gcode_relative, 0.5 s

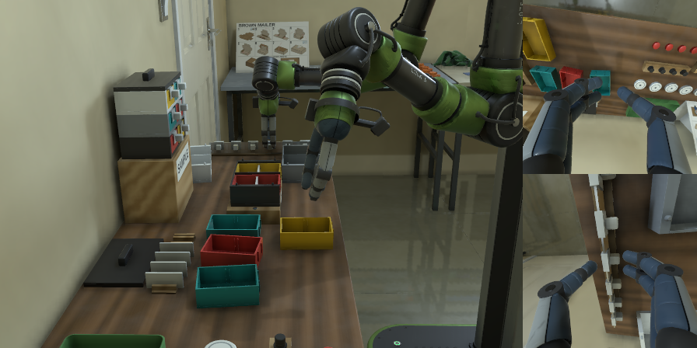R 520 -368 53, 0 -14 -99, 0 99 -14, 36, tips 0 -27 145, 12 26 147, -12 26 147. L 410 425 216, 25 0 -97, -2 100 -1, 21, tips 0 19 145, 12 -19 147, -12 -19 147. Base. Camera 438 1246 542, 6 -93 -35, -100 -6 -3

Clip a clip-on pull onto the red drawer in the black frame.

T1 G91 G1 X0.0 Y-0.1 Z-3.8 A-0.3 B0.0 C0.2 S34.1
T1 M100 (thumb) 0.0 2.0 0.0
T1 M100 (index) 0.0 -2.5 0.0
T1 M100 (middle) 0.0 -2.5 0.0
